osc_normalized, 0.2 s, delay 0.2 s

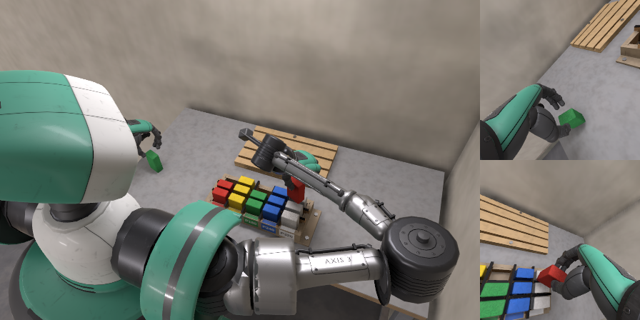R 413 -227 164, 0 -1 -100, 90 -43 0, 20, tips 15 28 124, 24 63 126, 6 63 125, -10 42 57, -21 41 52. L 424 275 95, -1 -1 -100, -96 28 1, 37, tips 15 -21 124, 24 -73 126, 6 -73 125, -10 -40 66, -22 -39 59. Base. Camera -146 -391 882, 59 34 -73, 42 -90 -8

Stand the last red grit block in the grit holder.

[0.027, 0.325, 0.003, -0.001, -0.003, 0.178, 0.89, 0.000, 0.000, 0.000, 0.000, 0.000, 0.000, 0.000, 0.000, 0.000, 0.000, 0.000, 0.000, 0.000, 0.000, 0.000, 0.000, 0.000, 0.000, 0.000, 0.000, 0.000, 0.22, 0.000, 0.000, 0.000, 0.000, 0.000, 0.000, 0.000, 0.000, 0.000, 0.000, 0.000, 0.000, 0.000, 0.000, 0.000, 0.000, 0.000, 0.000]
